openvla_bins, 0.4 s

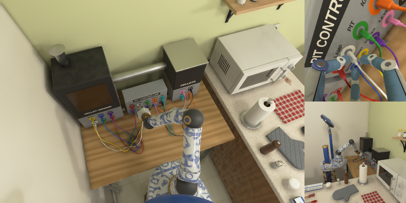R -79 51 1360, -25 -31 92, 22 91 36, 24, tips 0 -20 147, 18 10 146, -17 10 147. Base. Camera 1335, -1 -49 -87

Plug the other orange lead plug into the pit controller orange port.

125 126 132 128 128 128 43 128 128 128 128 128 128 128 128 128 128 128 128
